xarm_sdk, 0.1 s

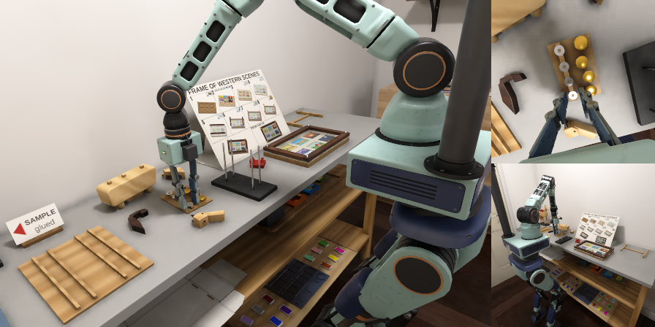R 484 294 32, 0 0 -100, -5 -100 0, 28. Base. Camera -167 747 477, 63 -66 -41, -74 -66 -6
arm.set_servo_cartesian([484.1, 293.8, 31.8, 179.9, 0.0, -3.0])
arm.set_gripper_position(173)
base.move(0.0, 0.0, 0.0)

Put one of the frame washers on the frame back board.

arm.set_servo_cartesian([484.0, 293.7, 31.9, 179.9, 0.0, -3.1])
arm.set_gripper_position(1)
base.move(0.0, 0.1, 0.0)
